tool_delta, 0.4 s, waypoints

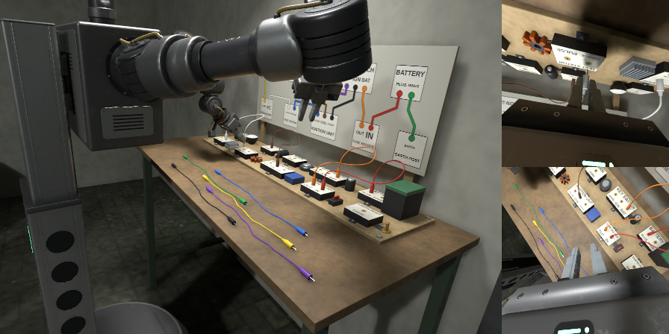R 159 141 851, -7 85 52, 99 0 13, 20. L -17 329 1312, 61 69 39, -54 0 84, 11. Base. Camera 415, 2 33 94, 100 -6 0

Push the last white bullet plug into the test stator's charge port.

R500500500 L502500504499501501489 B500500500
